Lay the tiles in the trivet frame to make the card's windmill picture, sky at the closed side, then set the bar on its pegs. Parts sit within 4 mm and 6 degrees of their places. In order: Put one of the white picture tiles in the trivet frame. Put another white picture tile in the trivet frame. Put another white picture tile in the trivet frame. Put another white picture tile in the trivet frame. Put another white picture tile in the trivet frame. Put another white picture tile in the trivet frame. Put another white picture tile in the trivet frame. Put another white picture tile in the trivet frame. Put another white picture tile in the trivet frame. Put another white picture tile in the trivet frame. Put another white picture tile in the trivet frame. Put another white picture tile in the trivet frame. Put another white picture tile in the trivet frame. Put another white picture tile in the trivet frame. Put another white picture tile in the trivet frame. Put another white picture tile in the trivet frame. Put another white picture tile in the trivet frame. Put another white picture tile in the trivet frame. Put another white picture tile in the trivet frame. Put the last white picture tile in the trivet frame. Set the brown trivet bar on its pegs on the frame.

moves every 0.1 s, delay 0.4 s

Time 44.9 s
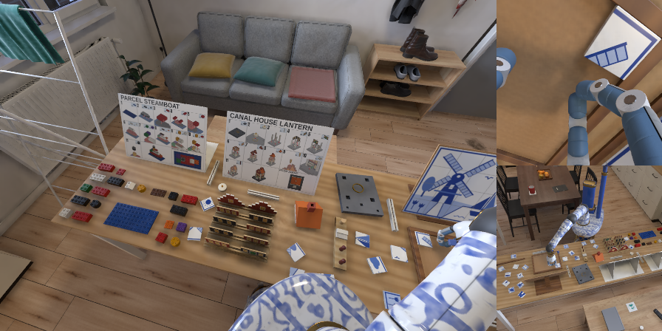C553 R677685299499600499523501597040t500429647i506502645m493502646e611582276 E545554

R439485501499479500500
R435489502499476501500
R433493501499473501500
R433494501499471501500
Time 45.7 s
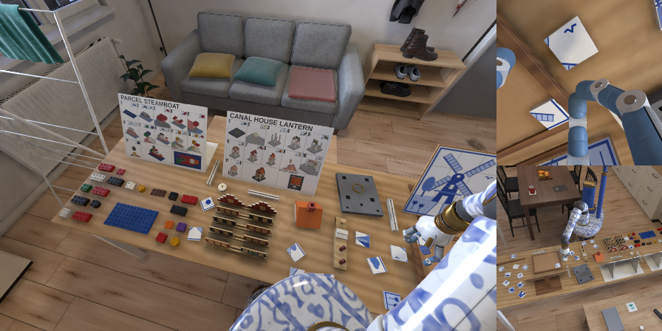C553 R638676300501600499474501597040t500429647i506502645m493502646e590555274 E545554

R433496501499466501500
R433496501499466501500
R433497501499465501500
R433497501500465501500
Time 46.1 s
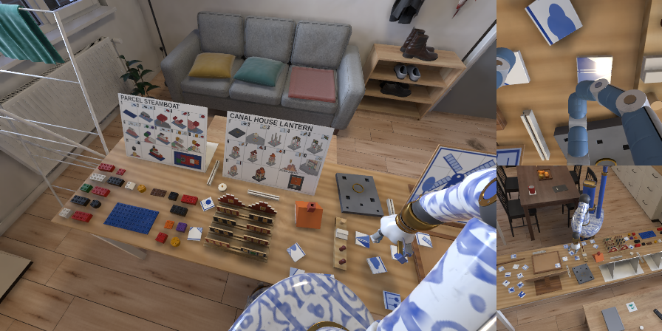C553 R610674301502600500434501575040t500429647i506502645m493502646e577545270 E545554

R433497501500465501500
R433497501499465501500
R433497501499465501500
R433497501500465501500
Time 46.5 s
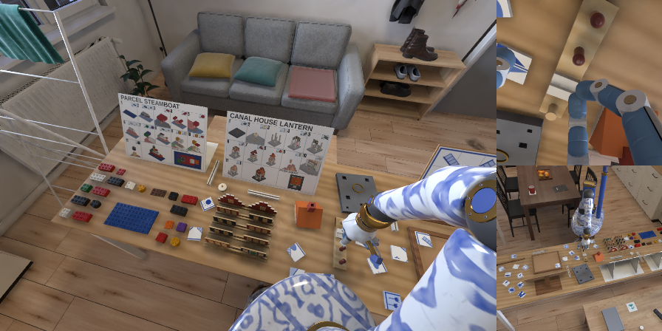C553 R577672302502600500403502526040t500429647i506502645m493502646e562538265 E545554

R433498500500466501500
R433499500500466501500
R433500500500467501500e474504505
R432500500500468501500
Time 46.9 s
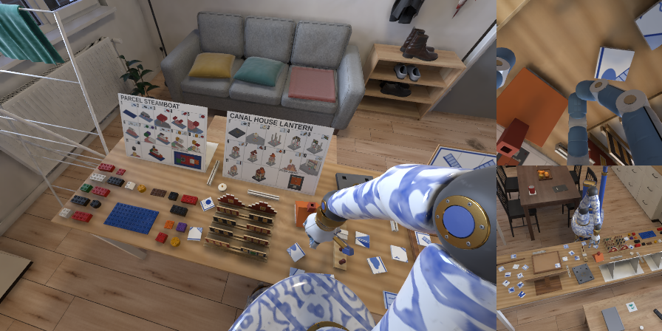C553 R552671302502600500402502480040t500429647i506502645m493502646e553536264 E545554

R432500500499469501500
R433500500499470501500
R433501500500472501500
R432502499500474501500
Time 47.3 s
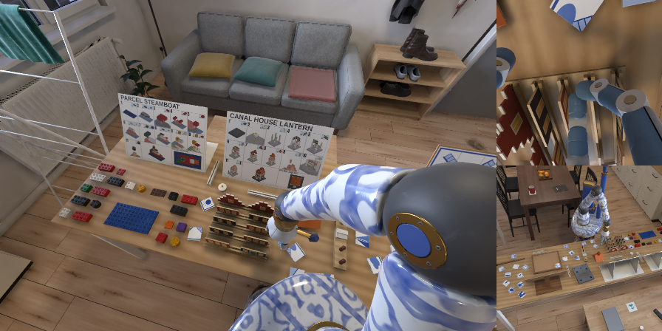C553 R524671302502600501424502436040t500429647i506502645m493502646e542537265 E545554

R433504500500476501500
R433506501500477501500
R434509502500481501500e465525512
R437514504501486501500
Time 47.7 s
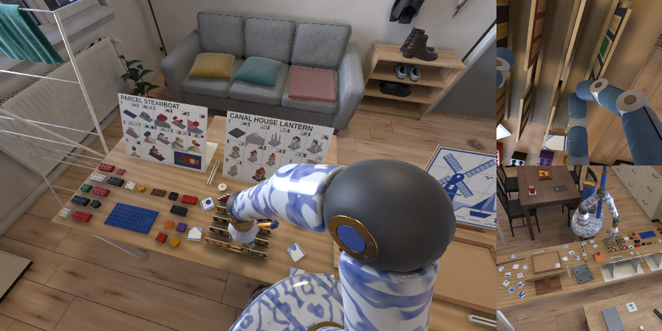C553 R495671302501600500458501409040t500429647i506502645m493502646e531541270 E545554

R448522508501493501500
R462528511
R478527510
R489522506
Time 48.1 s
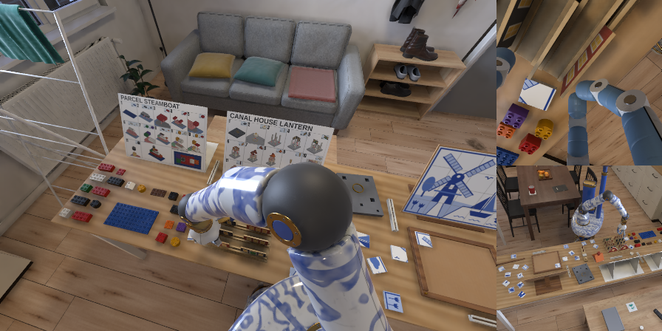C553 R463675303501600500491501400040t500429647i506502645m493502646e513554277 E545554

R496513503
hold
R501500501
R501499501500500500500
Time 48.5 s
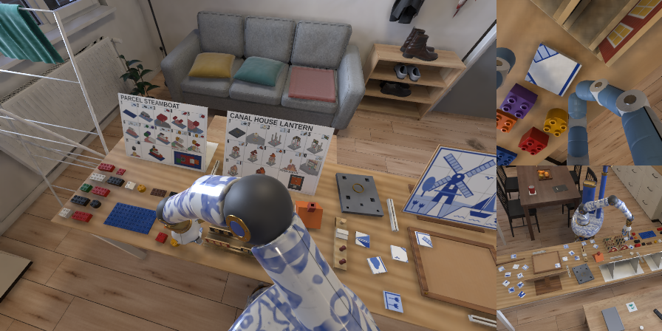C553 R452686306501600500492501400040t500429647i506502645m493502646e504566282 E545554

hold
hold
R497505496501500500500
R494510492
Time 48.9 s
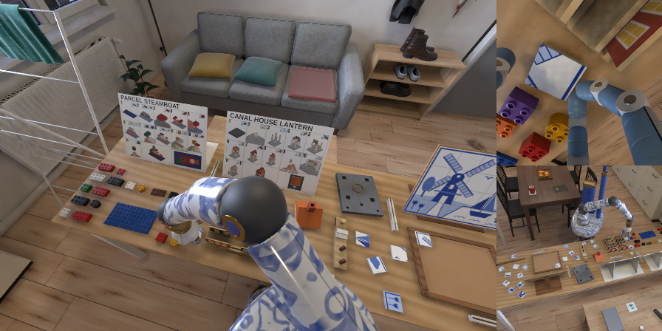C553 R451687306500600501492501400040t500429647i506502645m493502646e504567282 E545554

R495512494501499500500
R498511498
R500508500
R500504500
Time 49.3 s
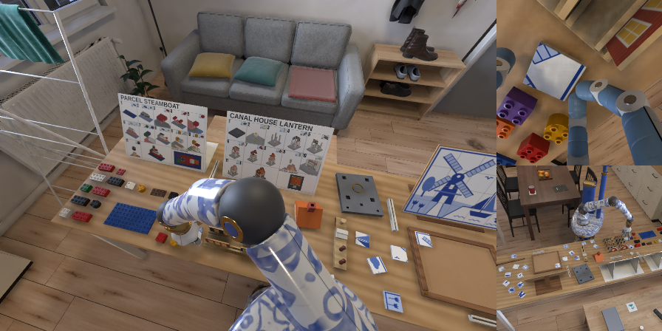C553 R450688305501600501492501400040t500429647i506502645m493502646e503567282 E545554

Rm503500499
hold
hold
hold
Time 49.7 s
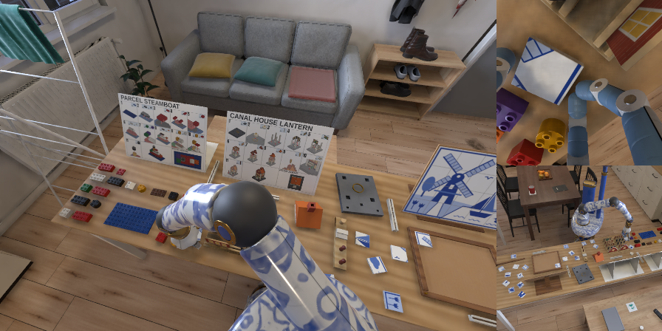C553 R449692304500600502493502400040t500429647i506501645m494501645e500570282 E545554

R501500501i495499498
Rm502500500
Rm502500499
hold
R500501500
Rt500507501i496500498
hold
Rt500507501m501500500
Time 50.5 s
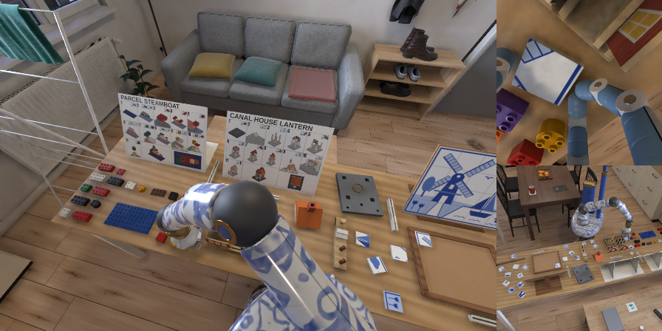C553 R450692304501600502493502400040t500429647i506501645m493502645e501569282 E545554

Rt500507501
Rt500507501
Rt500507501
Rt500507501i496499498
hold
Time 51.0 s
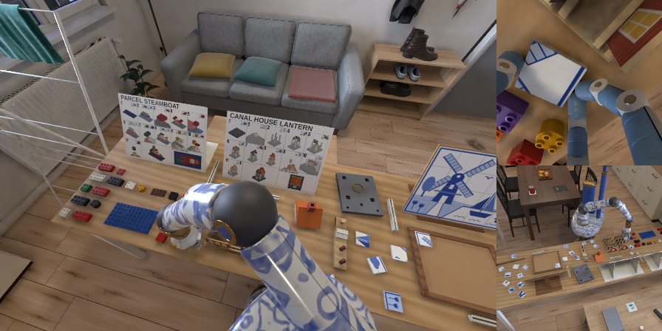C553 R450692304501600502493502400034t500437648i506502645m493502645e500570282 E545554

Rt500506500
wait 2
R500495499
R500487499
R500477500
R500469500m502499499
R500466500
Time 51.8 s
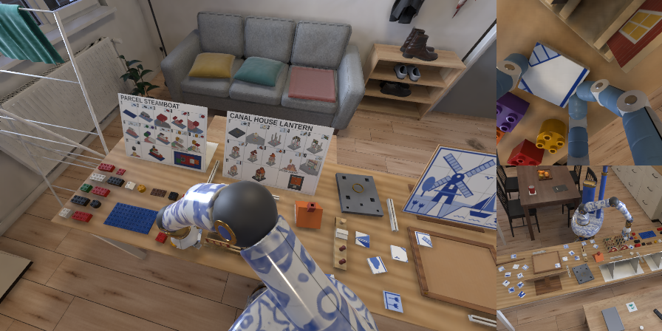C553 R450692305501600502493502400033t500440648i505503645m493502646e500569282 E545554

R500468500
R500480500
R500493500
hold
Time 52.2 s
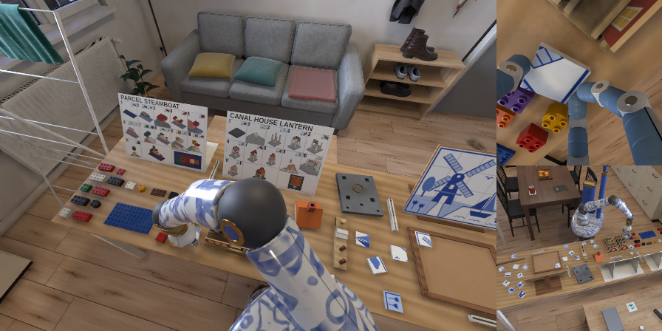C553 R450683304500600502493502400032t500442648i505504645m492503647e504564280 E545554

hold
R510494500500503500500
R522488500500506500500
R539486499500511501500
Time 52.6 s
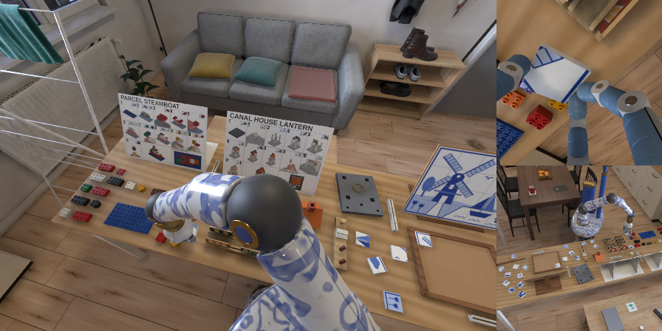C553 R450674304500600502493502400032t500442648i505504645m492503647e507559278 E545554

R553488499500516500500e528472486
R563492499500520500500e530472484
R567495499500522499500
R568497499499524499500
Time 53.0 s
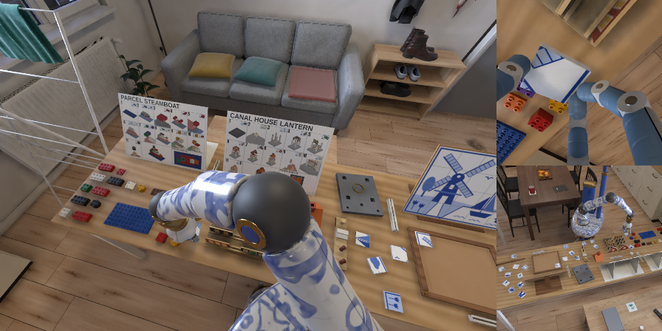C553 R454672304500600502489502401032t500442648i505504645m492503647e510556277 E545554

R568498499499525499500
R568499499499527500500
R568498499500528500500
R568498499500529499500
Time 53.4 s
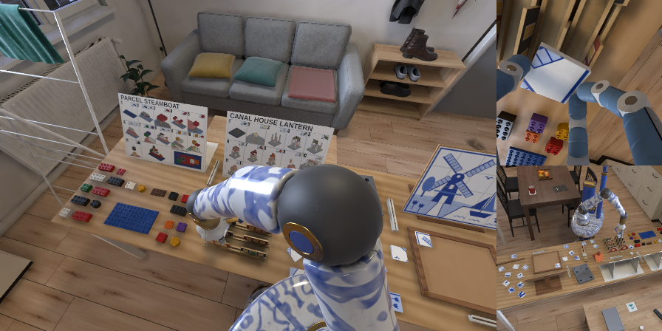C553 R479669304500600503462502407032t500442648i505504645m492503647e523545271 E545554

R568499499499530499500
R568500499499531499500
R568499499500532499500
R567499499500532499500
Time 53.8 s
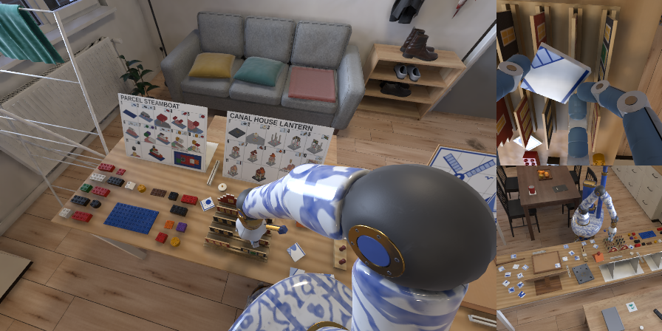C553 R508668303500600502430501429032t500442648i505504645m492503647e535538265 E545554

R568499499500532499500
R568500499499532499500e518500500
R568500499499533499500e517502503
R569500499500533499500
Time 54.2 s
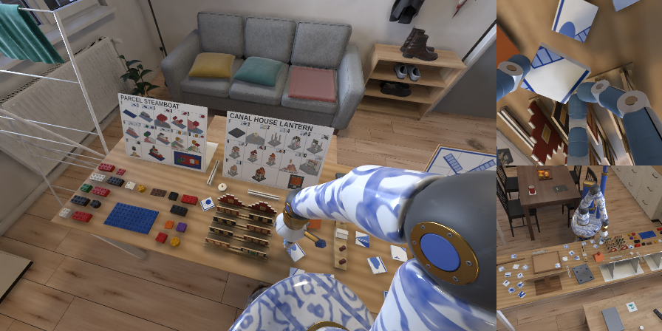C553 R536668302501600501405501468032t500442648i505504645m492503647e546535261 E545554

R569500499500533499500
R569500499500533499500
R568500500500532498500
R569501499500532499500
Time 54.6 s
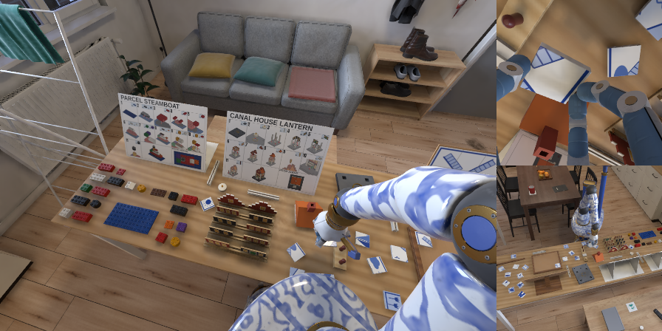C553 R569668301501600499402501521032t500442648i505504645m492503647e558535261 E545554

R569501499500531499500
R568502499500531499500
R567502499500530499500
R568502499500528499500e529523517
